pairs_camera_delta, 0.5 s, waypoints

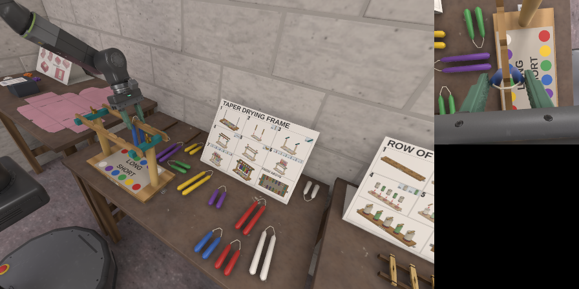R -309 -81 772, 20 88 44, -54 47 -70, 47. Base. Camera 649, 8 -79 -61

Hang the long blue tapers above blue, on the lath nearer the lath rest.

position x=-2 y=+14 z=+10 rotation rx=+0.0 ry=+0.0 rz=+0.0 grip=+15 | base forward=+0 left=+0 turn_left=+0.0
